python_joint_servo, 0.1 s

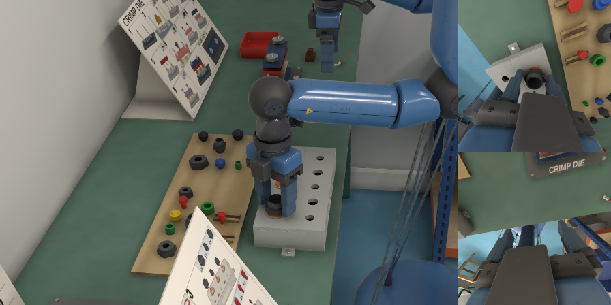R joints -14 -16 130 0 -114 14, 315 -159 130, 0 0 -100, 0 -100 0, 94. L joints 18 -8 110 0 -103 40, 371 312 62, 0 0 -100, 85 -53 0, 50. Torso joints 810. Base. Camera 181 1307 857, 22 -80 -55, -97 -21 -8
right.servo_j([-0.238, -0.276, 2.269, 0.000, -1.993, 0.238])
right.gripper.move(0.094)
left.servo_j([0.317, -0.134, 1.926, -0.005, -1.790, 0.694])
left.gripper.move(0.050)
torso.move(0.810)
base.move(0.000, 0.000, 0.000)

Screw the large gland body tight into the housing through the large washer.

left.servo_j([0.317, -0.132, 1.923, -0.005, -1.792, 1.192])
